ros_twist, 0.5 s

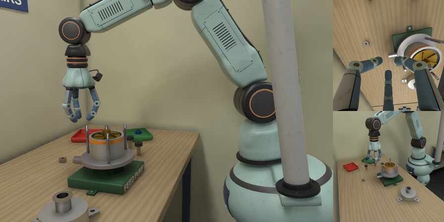R 485 115 177, 1 0 -100, -75 66 -1, 32, tips 0 -24 147, 21 12 146, -21 12 147. Base. Camera 26 799 356, 25 -95 -20, -97 -26 0

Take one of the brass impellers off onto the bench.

twist: {linear: {x: -0.183, y: 0.059, z: 0.042}, angular: {x: 0.00, y: 0.00, z: 0.04}}
gripper: {position: 0.032}
thumb: {thumb_x: 0.000, thumb_y: 0.000, thumb_z: 0.000}
index: {index_x: 0.000, index_y: 0.000, index_z: 0.000}
middle: {middle_x: 0.000, middle_y: 0.000, middle_z: 0.000}
cmd_vel: {linear: {x: 0.000, y: 0.000}, angular: {z: 0.000}}
